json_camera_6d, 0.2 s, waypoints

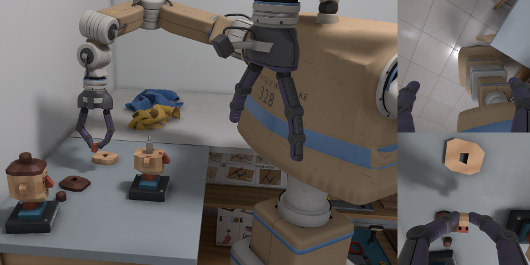R -279 29 1041, -6 96 27, 99 8 -6, 8, tips 0 -12 146, 0 12 146. L 93 -3 554, -4 93 38, -46 -35 82, 126, tips 0 75 146, 0 -74 147. Base. Camera 1299, 4 -93 -37
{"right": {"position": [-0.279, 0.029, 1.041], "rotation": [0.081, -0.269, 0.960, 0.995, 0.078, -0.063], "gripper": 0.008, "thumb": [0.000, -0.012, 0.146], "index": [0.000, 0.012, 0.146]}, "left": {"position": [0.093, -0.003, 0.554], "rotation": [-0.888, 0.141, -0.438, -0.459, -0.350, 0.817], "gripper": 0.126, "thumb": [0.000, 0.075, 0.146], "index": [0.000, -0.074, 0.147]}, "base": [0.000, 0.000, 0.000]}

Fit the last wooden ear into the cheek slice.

{"right": {"position": [-0.230, 0.007, 1.013], "rotation": [0.097, -0.267, 0.959, 0.994, 0.079, -0.079], "gripper": 0.000, "thumb": [0.000, -0.002, 0.141], "index": [0.000, -0.003, 0.139]}, "left": {"position": [0.092, -0.003, 0.554], "rotation": [-0.888, 0.139, -0.439, -0.459, -0.351, 0.816], "gripper": 0.126, "thumb": [0.000, 0.075, 0.146], "index": [0.000, -0.074, 0.147]}, "base": [0.000, 0.000, 0.001]}
